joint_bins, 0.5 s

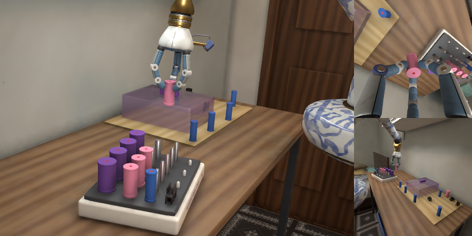R joints -19 37 14 84 -2 54 -75, 535 285 202, 4 15 -99, -28 95 13, 24, tips 0 -20 146, 19 10 146, -16 9 146. Torso joints 544. Base. Camera 36 1164 445, 45 -84 -31, -87 -49 6

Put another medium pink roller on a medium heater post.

96 154 145 91 116 141 117 17 128 128 128 128 128 128 128 128 128 128 128 128 128
